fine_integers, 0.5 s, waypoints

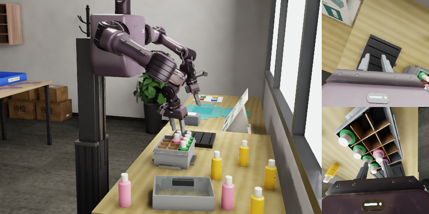R 324 15 152, 14 30 -94, -92 40 0, 42. L 368 365 208, 32 10 -94, 33 -95 1, 35. Base. Camera 621 -1544 624, -23 95 -23, 97 24 2
32365,1502,15247,-15575,23790,2608,4155,36792,36458,20755,-30059,-5059,-5297,3471,0,0,0

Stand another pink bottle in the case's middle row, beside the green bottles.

42524,-14335,16059,-15841,23553,2743,4155,36801,36367,20786,-30041,-5051,-5304,3471,-7,-15,4
